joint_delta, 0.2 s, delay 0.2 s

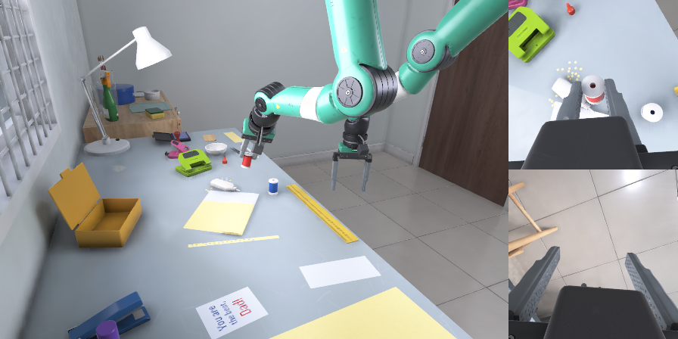R joints -42 33 22 0 -55 42, 272 43 -2, 0 0 -100, 0 -100 0, 80. L joints 44 -28 113 15 -49 -44, 223 350 114, 56 27 -78, 18 -96 -21, 27. Torso joints 396. Base. Camera -662 266 459, 91 7 -40, 8 -100 0

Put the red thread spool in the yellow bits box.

R500499501500500500500 L674608418405489019474 B500500500
